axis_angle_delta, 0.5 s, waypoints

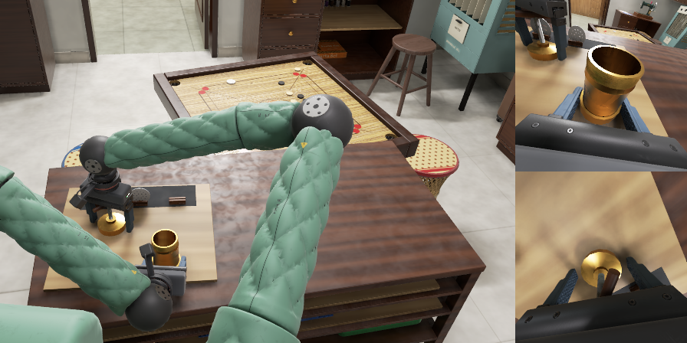R 714 -159 26, 0 0 -100, 58 81 0, 89. L 551 -263 26, 85 -31 -42, -34 -94 0, 67. Camera -200 -153 904, 72 -30 -63, -34 -94 7

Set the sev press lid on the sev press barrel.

right position: 0.0 0.0 0.5; rotation: 0.24 0.23 0.94 0.6; gripper: 5.7
left position: 0.0 0.0 0.0; rotation: -0.35 0.94 0.00 0.2; gripper: 5.7
